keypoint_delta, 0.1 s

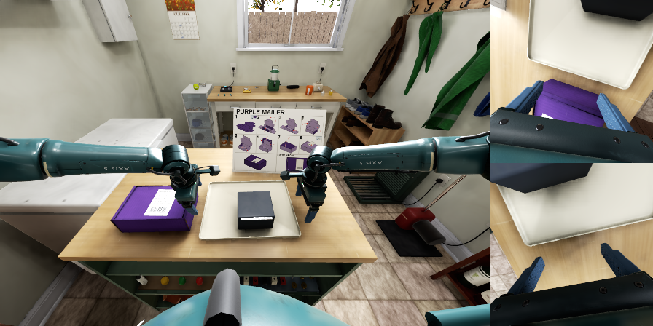R 207 481 357, 0 100 1, -3 -1 100, 100. L -167 442 365, 0 96 26, 4 26 -96, 95. Base. Camera 537, 0 63 78, 100 0 0

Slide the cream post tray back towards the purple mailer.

R507446479500500500500500500 L501456489500500500500500500 B500500500
